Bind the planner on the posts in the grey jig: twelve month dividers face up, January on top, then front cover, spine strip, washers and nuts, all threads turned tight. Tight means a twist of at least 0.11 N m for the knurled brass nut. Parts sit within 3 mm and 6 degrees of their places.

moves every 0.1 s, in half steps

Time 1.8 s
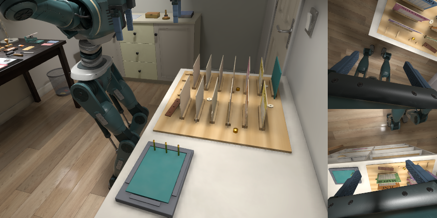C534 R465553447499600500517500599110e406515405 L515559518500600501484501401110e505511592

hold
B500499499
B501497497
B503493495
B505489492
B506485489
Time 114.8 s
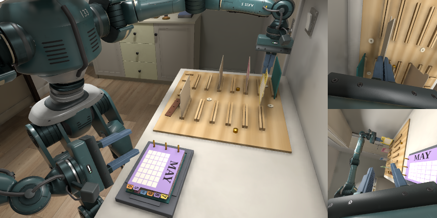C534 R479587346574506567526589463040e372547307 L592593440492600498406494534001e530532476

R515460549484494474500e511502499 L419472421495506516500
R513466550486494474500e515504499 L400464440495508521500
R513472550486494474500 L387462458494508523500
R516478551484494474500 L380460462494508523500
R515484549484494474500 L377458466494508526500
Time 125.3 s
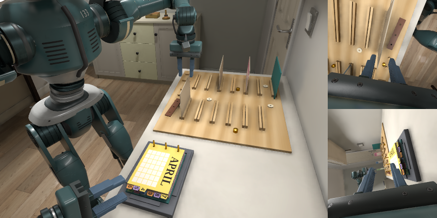C534 R473605328576516563493598483039e375548307 L518597447500600500405500530032e512535522

L510540497
L505530497
L502518499500500500468
hold
hold
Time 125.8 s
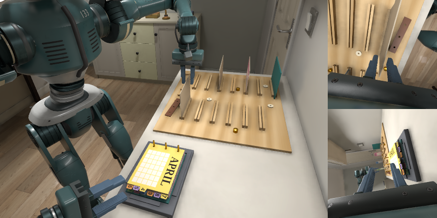C534 R473605328576516563493598483039e375548307 L520604447500600500405500530018e514536521

hold
hold
hold
R501496502499500498500 L500498500
R505486513494498494500 L500490500
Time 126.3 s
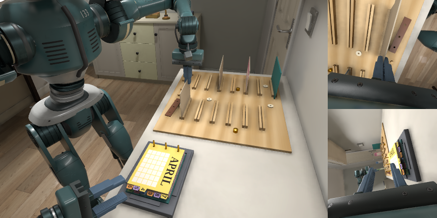C534 R473605328576516563494598483039e374548307 L520603447500600500405500530001e513536521

R509470529490496485500 L499478498501502502500
R518446554483492473500 L498456488499504507500
R524426575475490461500 L497438470495506516500
R527416588471488454500 L496428446491510530500
R528416594469488451500 L493424424489514542500
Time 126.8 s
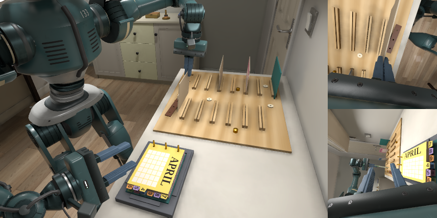C534 R478589343574507567522592466039e372548307 L519591441488599497407490534001e516532517

R529428600468488449500e522512499 L492422409488518550500
R531442604467488447500e538518498 L489424404487518552500e541474408
R532454606467486447500 L486430406488518550500e536482406
R531464599469488451500 L479446414489514542500
R528472582477492460500 L470466423492508527500
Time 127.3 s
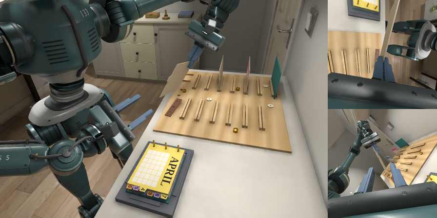C534 R486575370566494575563559449039e382553307 L516573417447584492425457550001e526524494

R526482565483494473500 L462486434496504514500
R524490544492496486500 L468496453
R521494530 L478502471
R514498518 L489502488
R509498513
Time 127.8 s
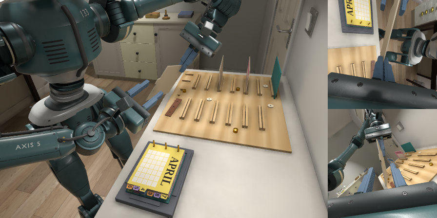C534 R491572382562491578572546448039e391558309 L510571406442581492428454552001e528523484

hold
R503500501
L500500500
hold
R500500500500500500461
hold
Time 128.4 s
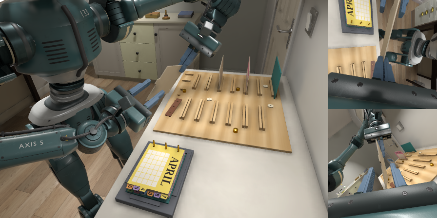C534 R492572382562491578572546448038e392558309 L510571406442581491428454552001e528523484

hold
hold
hold
hold
hold
